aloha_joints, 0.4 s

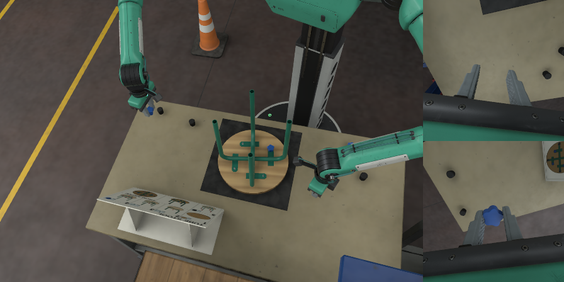R joints 65 59 -87 94 -105 72 -63, 573 -392 338, 1 0 -100, 99 16 1, 28. L joints 69 51 -106 101 70 -62 -38, 508 288 267, -1 -1 -100, -100 7 1, 42. Torso joints 920. Base. Camera 1001 336 1431, -35 -35 -87, -55 83 -12
[1.208, 0.897, -1.851, 1.767, 1.213, -1.076, -0.655, 0.39, 1.138, 1.035, -1.523, 1.633, -1.826, 1.256, -1.093, 0.26, 0.920, 0.000, 0.000, 0.000]

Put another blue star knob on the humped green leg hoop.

[1.208, 0.898, -1.851, 1.767, 1.213, -1.076, -0.655, 0.39, 1.106, 1.032, -1.515, 1.792, -1.889, 1.286, -0.344, 0.17, 0.920, 0.000, 0.000, 0.000]
